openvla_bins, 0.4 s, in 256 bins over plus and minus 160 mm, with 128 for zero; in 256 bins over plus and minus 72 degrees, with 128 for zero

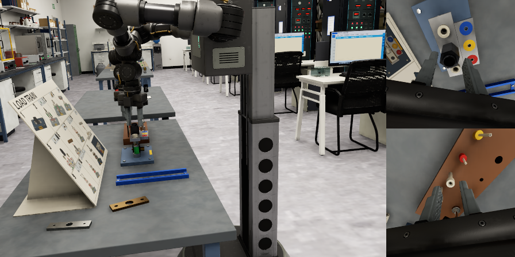R -331 -73 1791, 4 97 25, 58 -23 78, 30. L -238 -23 1451, 3 97 26, 93 7 -37, 42. Base. Camera 1242, -5 -97 -25

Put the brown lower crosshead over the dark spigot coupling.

128 128 128 128 128 128 70 131 123 84 127 107 123 138 128 128 128
